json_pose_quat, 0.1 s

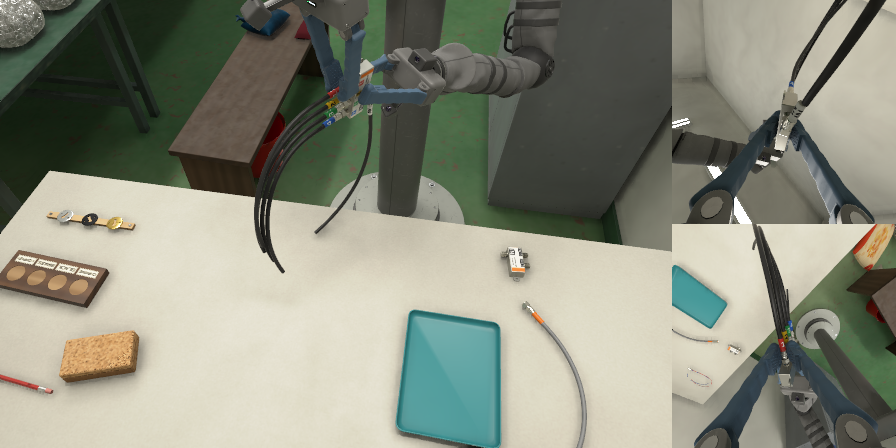R 654 -86 335, -11 8 -99, -65 -76 1, 10. L 615 -62 306, 76 -55 35, 64 73 -24, 16. Camera 1228 13 753, -61 -13 -78, -16 99 -4
{"right": {"position": [0.654, -0.086, 0.335], "rotation": [0.020, -0.937, 0.344, 0.064], "gripper": 0.010}, "left": {"position": [0.615, -0.062, 0.306], "rotation": [0.742, 0.104, 0.560, -0.355], "gripper": 0.016}}

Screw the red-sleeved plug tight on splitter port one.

{"right": {"position": [0.653, -0.084, 0.334], "rotation": [0.019, -0.936, 0.344, 0.066], "gripper": 0.007}, "left": {"position": [0.627, -0.048, 0.308], "rotation": [0.800, 0.372, 0.452, -0.136], "gripper": 0.000}}
